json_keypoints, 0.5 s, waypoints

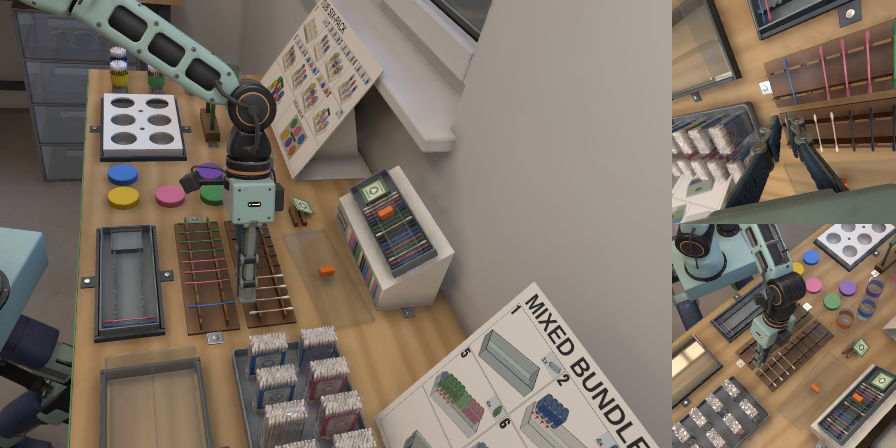R 466 11 62, 9 -33 -94, -25 91 -34, 12. Camera 480 -592 701, 13 77 -63, 98 -2 18
{"arm": {"points": [455.6, 50.2, 175.4, 470.3, -3.3, 67.8, 462.2, 25.4, 57.1]}}

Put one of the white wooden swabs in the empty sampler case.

{"arm": {"points": [496.7, 59.9, 160.7, 512.5, 6.7, 53.1, 504.5, 35.4, 42.4]}}
